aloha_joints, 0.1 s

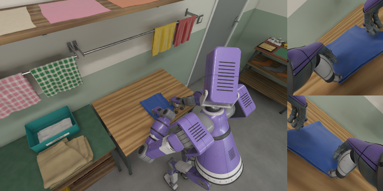R joints 61 48 -71 138 7 -86 73, 395 -99 56, 10 1 -99, 99 9 10, 37, tips 15 21 124, 21 72 125, 4 73 125, -12 73 122. L joints 45 34 -55 136 0 -93 58, 394 68 57, 10 -1 -99, -99 8 -10, 37, tips 15 -21 124, 21 -72 125, 4 -73 125, -13 -73 121. Torso joints 435. Base. Camera -60 556 1052, 53 -39 -75, -57 -82 2
[0.787, 0.597, -0.966, 2.372, -0.004, -1.617, 1.016, 0.38, 0.015, -0.021, 0.124, 0.021, -0.072, 0.125, 0.004, -0.073, 0.125, -0.013, -0.073, 0.121, 1.056, 0.834, -1.238, 2.402, 0.128, -1.506, 1.275, 0.38, 0.015, 0.021, 0.124, 0.021, 0.072, 0.125, 0.004, 0.073, 0.125, -0.012, 0.073, 0.122, 0.435, 0.000, 0.000, 0.000]

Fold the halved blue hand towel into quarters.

[0.758, 0.602, -0.977, 2.329, -0.033, -1.558, 1.025, 0.38, 0.015, -0.020, 0.124, 0.021, -0.072, 0.125, 0.004, -0.073, 0.125, -0.013, -0.073, 0.122, 1.028, 0.827, -1.253, 2.357, 0.087, -1.460, 1.281, 0.38, 0.015, 0.020, 0.125, 0.021, 0.072, 0.125, 0.004, 0.073, 0.125, -0.012, 0.073, 0.122, 0.435, 0.000, 0.000, 0.000]
